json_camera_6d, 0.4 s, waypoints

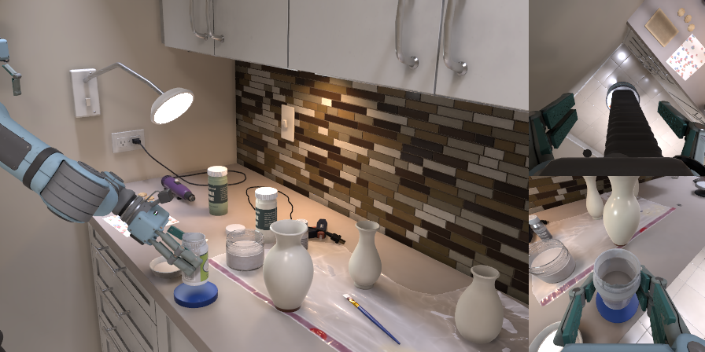R -149 171 1144, 78 62 10, -12 31 -94, 58. L -737 -224 1477, 0 95 31, 98 7 -20, 120. Camera 617, 0 -95 -31
{"right": {"position": [-0.149, 0.171, 1.144], "rotation": [0.614, -0.722, -0.320, -0.124, 0.312, -0.942], "gripper": 0.058}, "left": {"position": [-0.737, -0.224, 1.477], "rotation": [0.211, -0.303, 0.929, 0.977, 0.067, -0.200], "gripper": 0.120}}

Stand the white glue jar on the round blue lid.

{"right": {"position": [-0.149, 0.172, 1.144], "rotation": [0.613, -0.722, -0.320, -0.123, 0.313, -0.942], "gripper": 0.053}, "left": {"position": [-0.737, -0.224, 1.478], "rotation": [0.211, -0.303, 0.929, 0.977, 0.067, -0.200], "gripper": 0.120}}
